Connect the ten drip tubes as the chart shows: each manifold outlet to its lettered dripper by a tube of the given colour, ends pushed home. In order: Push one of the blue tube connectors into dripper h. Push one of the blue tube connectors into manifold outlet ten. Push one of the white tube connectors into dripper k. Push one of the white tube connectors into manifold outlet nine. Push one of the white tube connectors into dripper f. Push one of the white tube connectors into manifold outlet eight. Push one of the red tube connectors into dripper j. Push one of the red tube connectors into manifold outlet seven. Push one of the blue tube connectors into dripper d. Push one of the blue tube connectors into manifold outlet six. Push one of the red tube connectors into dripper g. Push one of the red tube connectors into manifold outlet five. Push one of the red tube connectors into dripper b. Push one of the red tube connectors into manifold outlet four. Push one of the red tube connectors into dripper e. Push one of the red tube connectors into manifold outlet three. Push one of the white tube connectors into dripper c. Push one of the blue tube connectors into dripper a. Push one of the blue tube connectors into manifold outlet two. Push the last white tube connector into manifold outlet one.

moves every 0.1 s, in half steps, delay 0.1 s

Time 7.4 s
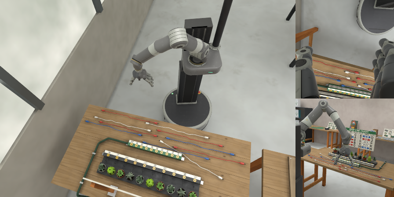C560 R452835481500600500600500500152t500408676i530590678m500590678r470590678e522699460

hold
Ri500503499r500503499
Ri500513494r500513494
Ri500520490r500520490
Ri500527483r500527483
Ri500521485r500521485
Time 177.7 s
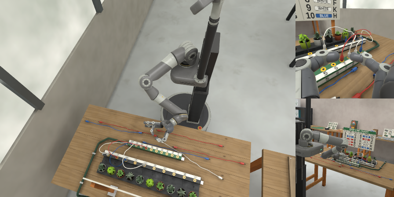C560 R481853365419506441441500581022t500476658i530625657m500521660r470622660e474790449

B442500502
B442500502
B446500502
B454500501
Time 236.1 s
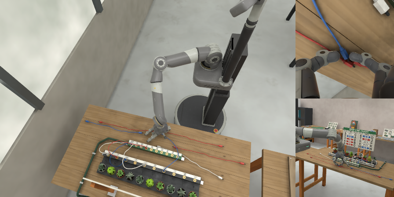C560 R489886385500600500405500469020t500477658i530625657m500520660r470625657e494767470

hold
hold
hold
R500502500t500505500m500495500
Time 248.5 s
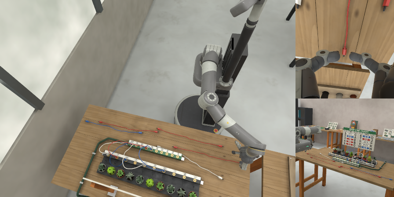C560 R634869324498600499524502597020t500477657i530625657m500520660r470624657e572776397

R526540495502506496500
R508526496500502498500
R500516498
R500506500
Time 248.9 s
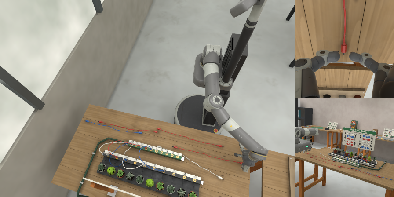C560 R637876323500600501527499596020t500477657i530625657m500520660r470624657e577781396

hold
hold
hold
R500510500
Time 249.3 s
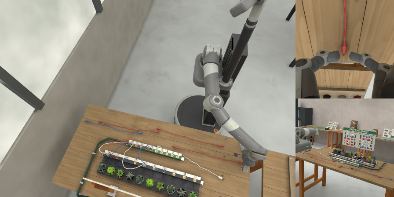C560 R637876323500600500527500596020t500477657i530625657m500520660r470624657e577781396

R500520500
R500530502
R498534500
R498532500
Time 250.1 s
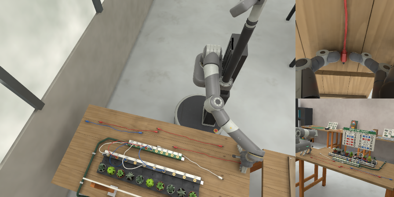C560 R637886323500600500526500597020t500477657i530625657m500520660r470624657e579786397

hold
R500500502t500503500m500496500
Rt500504500m500495500
Rt500504500m500495500
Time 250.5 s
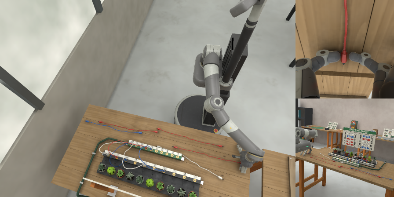C560 R637887323500600499526501597015t500479657i530625657m500518660r470624657e579787397

R500500500t500504500m500495500
Rm500495500
Rt500500501m500499500
Rt500501499i500498502m500495497r500498502
Ri500496504r500497503
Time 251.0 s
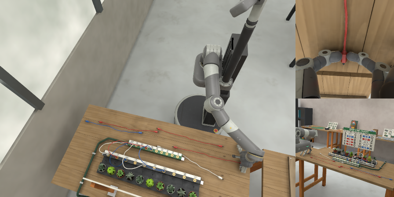C560 R637887323500600499526501597009t500482658i530625657m500514661r470624657e579787397

Rt500503498i500495504m500494497r500496504
Ri500498502m500496499r500495504
Ri500499501
Rt500504499i500497502m500496499r500496503
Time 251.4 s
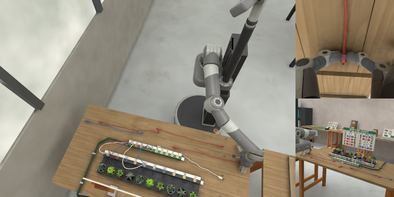C560 R637887323500600499526501597007t500482657i530620661m500512659r470620661e579787397

Ri500498501m500495498r500497502
Rt500505498i500499501m500494497r500497503
Ri500496503m500492497r500497503
hold
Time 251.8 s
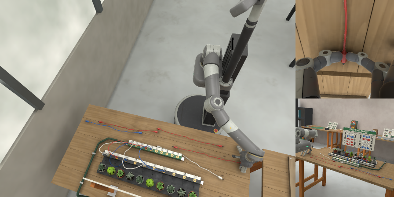C560 R637887323500600500526500597006t500483657i530619662m500512660r470617663e579787397

R500496500t500506497i500498502m500491496r500499500
R500490500t500507497i500497502m500490495r500501499
R494474502498500502500t500508496m500489494r500499500
R486456506498500504500i500498501m500488494r500496503
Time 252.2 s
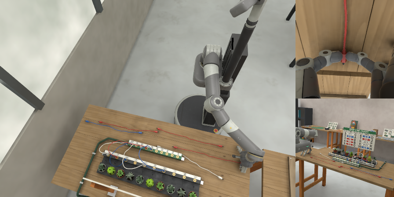C560 R637886323500600500526500597006t500483658i530616665m500512660r470615665e579786397

R472436509498498506500t500508495i500497502m500487493r500495503e462458501
R458422513498498508500t500509495i500496503m500486492r500495504e448448506
R441410518498498508500e438434508
R429406522498498508500t500510494i500497502m500485491r500496502
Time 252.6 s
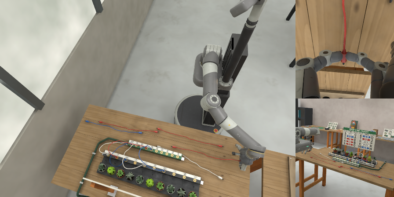C560 R629870325495600497524504597005t500483658i530611668m500512660r470611668e566773398

R425404525500498508500m500484491r500499500
R423404525500498510500t500511494m500484490r500499500e439430526
R423404523500498510500i500498501m500483490r500498501e445430530
R423404525500498510500e449430534
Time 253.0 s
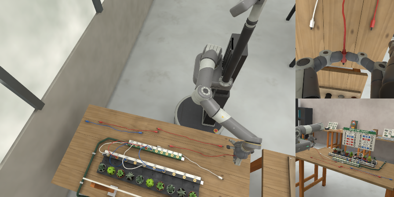C560 R615852329490599494523508597005t500483658i530608670m500512660r470608669e555760402

R423402525500498510500t500512493i500497501m500482489r500496502e451428540
R423404525500500510500i500497502m500481488r500497502e457430541
R423404523500500510500e460432545
R423402523500498510500t500513492i500497502m500479487r500497502e464434547
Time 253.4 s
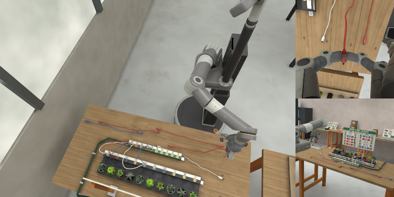C560 R598831334483598492521511597005t500484658i530605671m500512660r470605671e543744410

R423402525500498510500e468434551
R423406525498498510500t500514491m500478486r500497501e470438555
R419414529498498510500i500498501r500497501e468446557
R415424535500498510500t500515491i500497501m500477485r500498501e466450561
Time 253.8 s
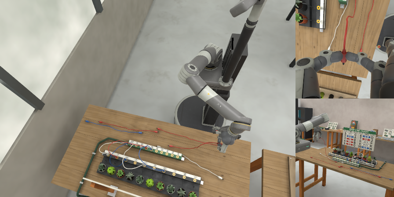C560 R580810339476597490518515597005t500484658i530602673m500512660r470602673e534730422

R409442543500500508500e462458567
R404458549500500510500t500516490i500497501m500476484r500498501e455470574
R398472558498498510500t500516489i500498501m500475483r500497501e449480580
R396482562498498510500i500497501m500474482r500497502e447486586
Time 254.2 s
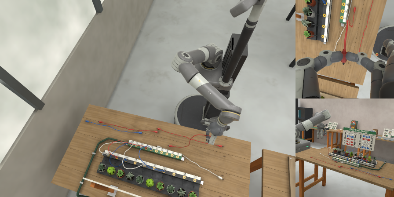C560 R560797349470595488516517597005t500484658i530599674m500512661r470600674e525722437

R394488566500496508500e449496590
R394488566502494508500t500517489i500498501r500498501e451502592
R394488566504492508500e453510592
R392488566504492508500e455518592
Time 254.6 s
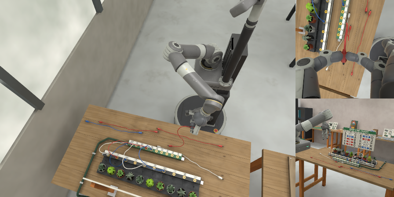C560 R537793362465593486511519598005t500484658i530596675m500512661r470597676e512721458

R394488566504490506500e461524591
R394488564504488506500e465528591
R394488564504490508500e471532589
R394488566504490508500e475538587
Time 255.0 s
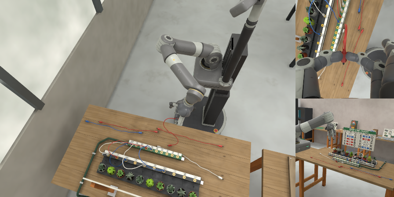C560 R513790377462591485502517599005t500484658i530596676m500512661r470595676e503726479

R396488566504490506500e479542583
R394488566504490506500e485544579
R394490564504488508500e489546574
R394488564504488508500e492548568
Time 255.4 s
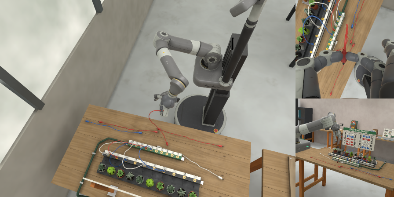C560 R486787393459590484491514599005t500484658i530596676m500512661r470595676e497739502

R394488566506490508500e494550562
R394488566504490508500e498550556
R396488564504490508500e500550552
R396488566504490508500e499552540
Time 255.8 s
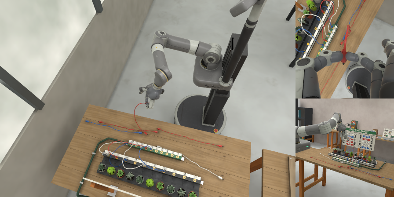C560 R462785407456588483482510598005t500484658i530596676m500512661r470595676e496750515

R394488564504490508500e499554532
R394490564504490508500e501546526
R394488564504490508500e501542518
R398486564504490508500e500542514
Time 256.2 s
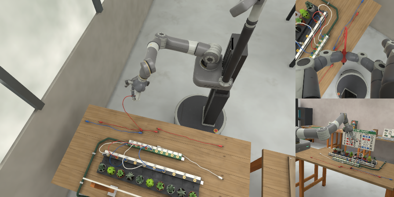C560 R439782421453587482473505596005t500484658i530596676m500512661r470595676e496761521

R408490557504492508500e498534504
R424492547504492506500e500522504
R445492532502494506500e500514502
R465494521e498512496
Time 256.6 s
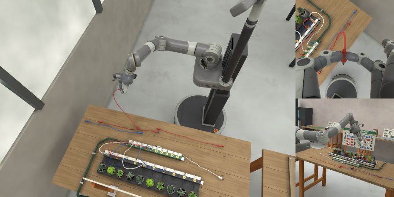C560 R419780433452586481466501594005t500484658i530596676m500512661r470595676e496766522

R484496509500500504500e500506500
Re500504500
hold
hold
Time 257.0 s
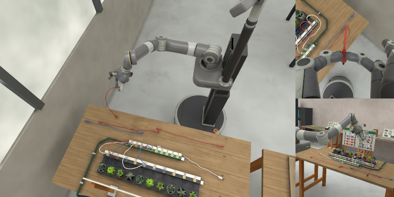C560 R416780435450585481465500594005t500484658i530596676m500512661r470595676e496767522

hold
hold
hold
R500502498
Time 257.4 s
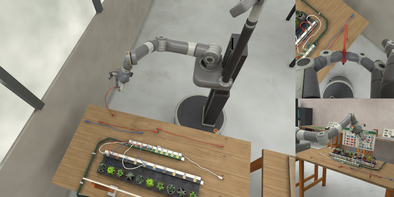C560 R416780434450585481465500594005t500484658i530596676m500512661r470595676e496768522

hold
hold
hold
hold
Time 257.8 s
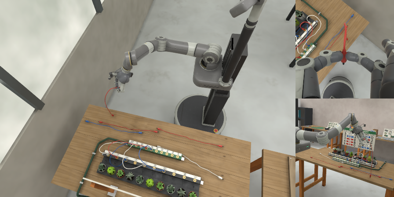C560 R416780434450585481465500594005t500484658i530596676m500512661r470595676e496768522

hold
hold
hold
R506512494498500502500
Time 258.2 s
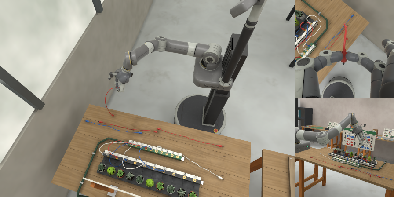C560 R416780434450585481465500594005t500484658i530596676m500512661r470595676e496768522

R512528486498500506500
R519550475498500510500
R527568465494500514500e506568510
R533588457493500518500e510592506
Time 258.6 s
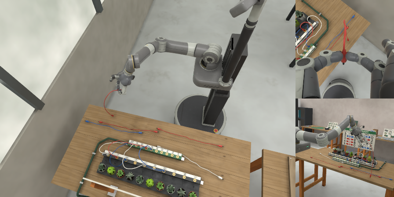C560 R419788430445581480465500594005t500484658i530596676m500512661r470595676e497777524

R538600451493500520500e516598505
R542602445495500520500e516592493
R546596438495502522500e515584483
R550586430497508524500e511574466
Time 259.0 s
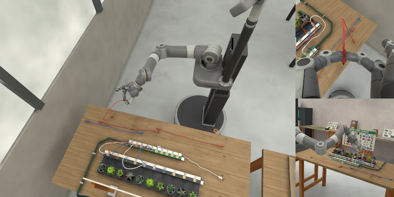C560 R427809419434571477466499594005t500484658i530596676m500512661r470595676e500797523

R555578422501512526500e502560442
R561568414505516526500e495548416
R565560410507518526500e488524394
R565556406507518528500e488508382
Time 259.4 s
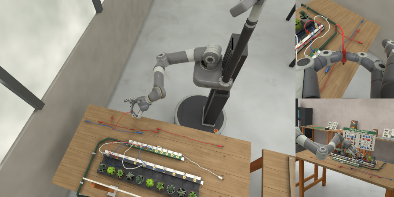C560 R440826401420558484476493597005t500484658i530596676m500512661r470595676e499807505

R563554406505516528500e492498374
R565556408501508526500e500502386
R565554410495496526500e501490408
R563554414489482524500e500482434
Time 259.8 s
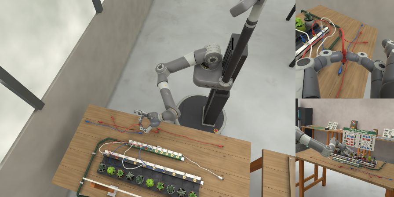C560 R452836383410542493486487598005t500484658i530596676m500512661r470595676e499808485

R561552416485470523500
R561556416483460519500
R559556418481456519500
R555556426483458517500
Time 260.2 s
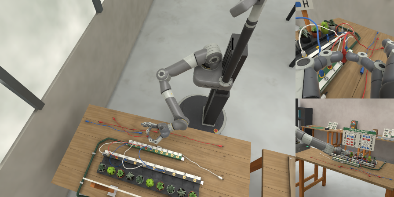C560 R466848363407524471469494595005t500484658i530596676m500512661r470595676e499805473

R548554436484462515500
R532552453488470510500
R521550469492480506500
R510544486496490504500
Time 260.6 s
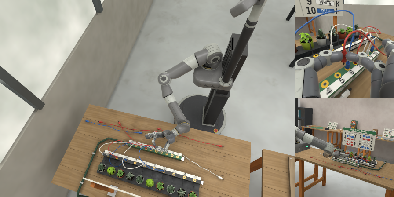C560 R477859348416508446446500584005t500484658i530596676m500512661r470595676e502805465

R504536496
R500526500
R498516500
R498508500
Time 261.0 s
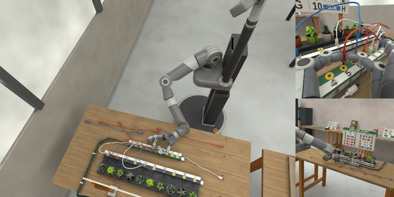C560 R479868346419506442442500581005t500484658i530596676m500512661r470595676e504809462

hold
hold
hold
hold
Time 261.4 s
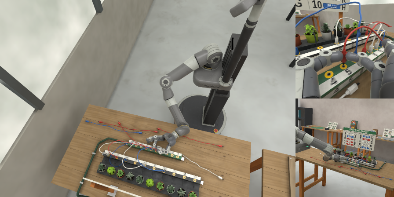C560 R479869346419506442442500581005t500484658i530596676m500512661r470595676e504809462

R500502502t500517488i500499501m500475483r500499501e498488492
R500506502e500488486
R500508500e500492494
R500508500
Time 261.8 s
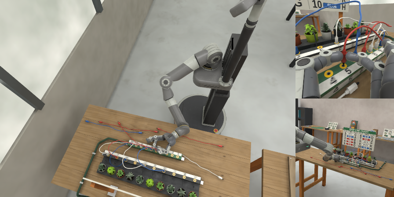C560 R479869346419506442442500581005t500484658i530595676m500512661r470595676e504807460

R500508500
R500510500
R500512500e502498492
R502512502e502494488
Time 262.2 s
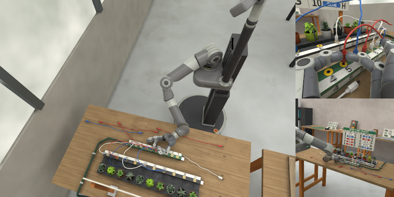C560 R478871346419506442442500581005t500484658i530595677m500512661r470595677e505808460

R502510502
R500508500
hold
hold
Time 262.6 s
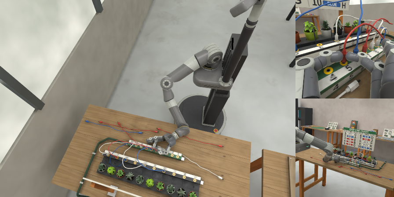C560 R478872346419505442442500581005t500484658i530595677m500512661r470595677e505807458

R500504502t500509494m500486492
R500500502t500499500m500499500
Rt500498500m500501500
Rt500497500m500503500
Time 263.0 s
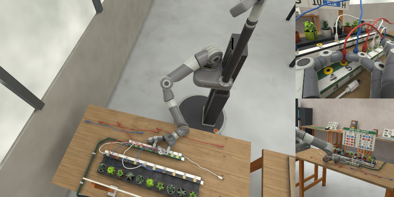C560 R479872346419506442442500581006t500483658i530595677m500512661r470595677e505807458

R500500500t500496500m500504500
R500500500500500498500t500492501i500509496m500509500r500509496
R500498500506508490500t500495500i500517491r500517491
R498498498513518482500i500517490m500505499r500521487
